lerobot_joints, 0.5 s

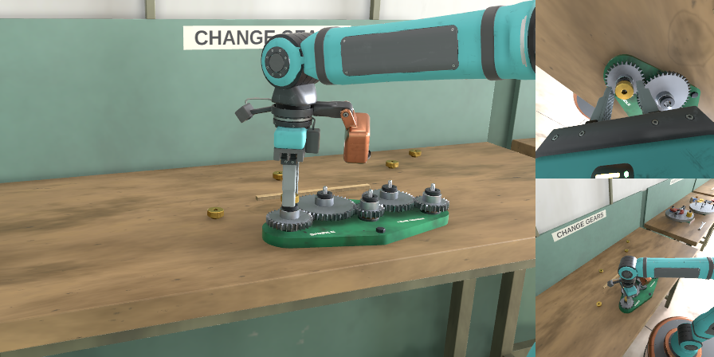R joints -19 -17 116 0 81 148, 455 140 78, 0 0 -100, 79 -62 0, 40. Base. Camera -344 660 408, 82 -49 -30, -51 -86 2
{"j1.pos": -19.5, "j2.pos": -17.1, "j3.pos": 115.8, "j4.pos": 0.1, "j5.pos": 81.4, "j6.pos": 147.6, "grip.pos": 36, "forward.pos": 0.0, "left.pos": 0.0, "turn_left.pos": 0.0}

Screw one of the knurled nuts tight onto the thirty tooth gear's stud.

{"j1.pos": -19.8, "j2.pos": -17.2, "j3.pos": 115.9, "j4.pos": -0.3, "j5.pos": 81.1, "j6.pos": 78.0, "grip.pos": 36, "forward.pos": 0.1, "left.pos": 0.1, "turn_left.pos": 0.0}
